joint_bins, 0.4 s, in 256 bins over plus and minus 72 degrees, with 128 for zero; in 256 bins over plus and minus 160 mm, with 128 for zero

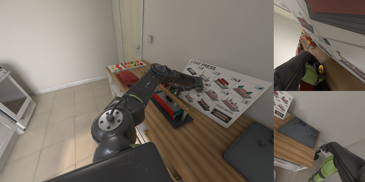R joints 155 72 -91 123 -68 107 -126, 281 -286 365, 0 0 -100, 100 0 0, 96, tips 15 -12 123, 21 106 124, 4 106 125, -12 107 122, -28 104 102. L joints 97 47 -120 61 70 -95 89, 498 524 15, -40 6 -91, -13 -99 -1, 14, tips 15 -27 124, 15 -67 125, 6 -44 65, -10 -41 58, -21 -41 53. Torso joints 396. Base. Head 71 37. Camera 50 82 499, 26 75 -61, 94 -33 0

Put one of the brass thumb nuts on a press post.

128 128 128 128 128 128 128 255 128 128 128 128 128 128 128 128 128 128 128 128 128 128 128 135 129 130 130 127 121 124 0 128 128 128 128 128 128 128 128 128 128 128 128 128 128 128 128 128 128 128 128 128
